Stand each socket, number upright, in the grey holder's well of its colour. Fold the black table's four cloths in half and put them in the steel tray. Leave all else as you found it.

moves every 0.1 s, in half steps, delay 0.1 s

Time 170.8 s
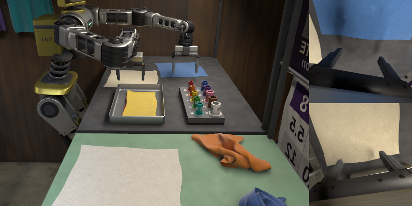C524 R474616572500598520600500501102e468564489 L538615598500598480600500498102e480558651

R504490500492500500500 L439488521506500502500
R504490500492500500490 L427492524508498502490
R504492500492500500500 L421494526508498502500
R504494500492500498491 L421492526508500502491
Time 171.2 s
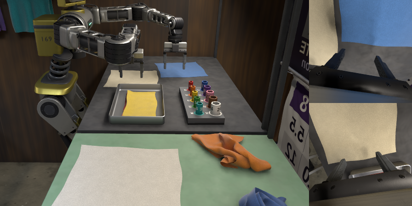C524 R474613572499599515600500501083e471561491 L523612602500599485600500499083e479554665

R506494500490500498500 L423494526508500502500
R506494500490500500491 L421494526508498502491
R504494500492500500500 L421494526508498502500
R504494500492500500491 L423494524508500500491
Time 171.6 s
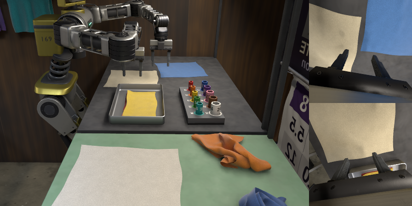C524 R475612572500600508600500501065e474560495 L506611608500600491600500500065e475550677

R506494500492500500500 L425494524508500502500
R504494500492500500493 L427494524506498502493e483480527
R504494498492502500500 L435494521506500502500
R504494500494500498496 L445496519506500502496
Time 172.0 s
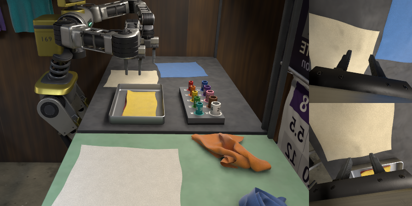C524 R476610572500600502600500501049e476558498 L490609614501600496600499501049e471546684

R504496500496500498500 L457496514
R502498500496500500500 L465496512504500500500
L476498507
R500500500 L486500505
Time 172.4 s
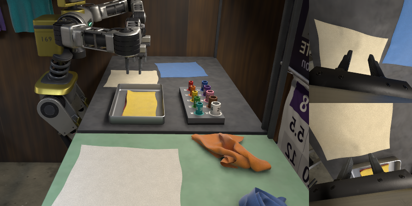C524 R477609572500600498600500501045e478557500 L480608616501600499600499501045e469544687

L494500502
hold
L500500500
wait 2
Le498474492
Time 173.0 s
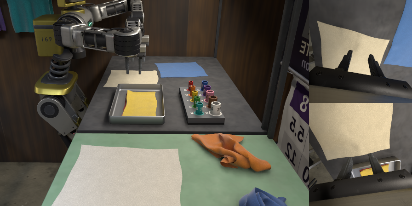C524 R477609572500600498600500501045e478557501 L479608617500600499600500501045e468544688

Le493448486
Le489438485
Le487438481
Le487442477
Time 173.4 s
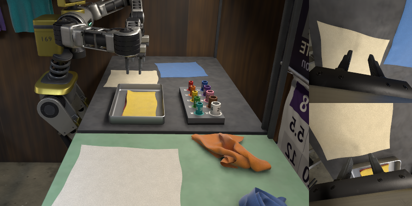C524 R477609572500600498600500501045e478557501 L479608617500600499600500501045e467534686

Le485442475
Le489458479
hold
hold
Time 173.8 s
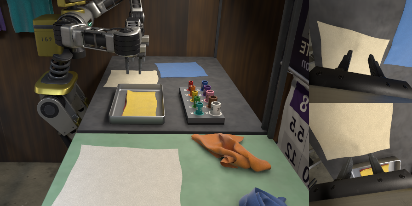C524 R477609572500600498600500501045e478557501 L479608617500600499600500501045e464523681

L498502500
R502506502 L492512502
R504514504 L486522505
R498526506502502500500 L486532507500500502500
